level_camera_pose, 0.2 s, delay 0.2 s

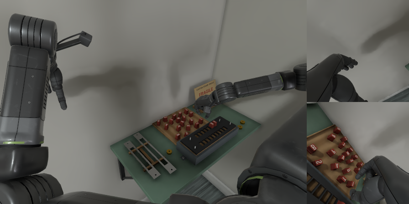R 249 586 758, 20 96 19, -68 0 73, 14, tips 15 27 124, 15 68 125, 7 43 69, -10 40 61, -22 39 56. L -279 290 463, 0 100 0, 61 0 -79, 96, tips 15 12 123, 21 -106 124, 4 -106 125, -13 -107 122, -28 -104 102. Base. Camera 704, 0 56 83, 100 0 0
R562646439520596519432500573014t500500500i500500500m500500500r500500500l500500500 L430573366500600500561500421096t500500500i500500500m500500500r500500500l500500500 B500500500

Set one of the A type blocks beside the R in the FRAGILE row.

R542659450515596522418500557014i500499500m500500505r500499504l501499503
